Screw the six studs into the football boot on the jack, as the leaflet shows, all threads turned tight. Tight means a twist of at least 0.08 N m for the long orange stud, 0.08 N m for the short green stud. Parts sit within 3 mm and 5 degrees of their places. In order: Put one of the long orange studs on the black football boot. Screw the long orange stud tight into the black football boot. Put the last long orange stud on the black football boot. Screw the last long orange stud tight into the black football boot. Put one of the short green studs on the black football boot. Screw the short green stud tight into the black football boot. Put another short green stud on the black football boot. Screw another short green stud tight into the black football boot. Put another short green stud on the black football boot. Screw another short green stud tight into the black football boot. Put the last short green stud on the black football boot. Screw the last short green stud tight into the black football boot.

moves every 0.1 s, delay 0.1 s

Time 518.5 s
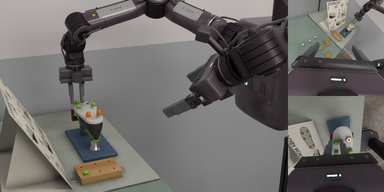C519 R440631601500600500595500532024e512544618 L519573455440555558546464581110e626573408

hold
R502499500500500500476
hold
hold
hold
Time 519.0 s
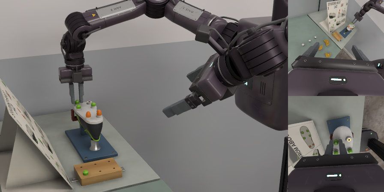C519 R440631601500600500595500532018e512544618 L519573455440555558546464581110e626573408

hold
hold
R501499501500513500500
R501499500500535500500
R501499500500549500500
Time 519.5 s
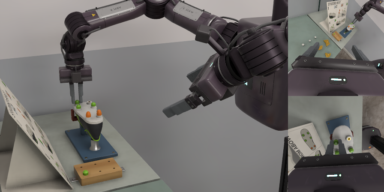C519 R440631601500600500599500517015e512544618 L519573455440555558546464581110e627573408

R501499501500553501500
R502499501500554501500
R501499501500554500500
R501500500500554500500
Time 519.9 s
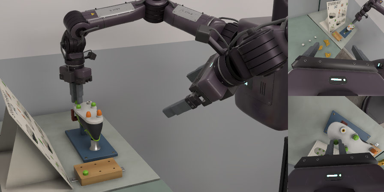C519 R440631601500600500579500439015e511548620 L519573455440555558546464581110e627573408

R501500500500554501500
R502500501500554501500
R501500501500553500500e497505497
R501500501500554500500e498499495
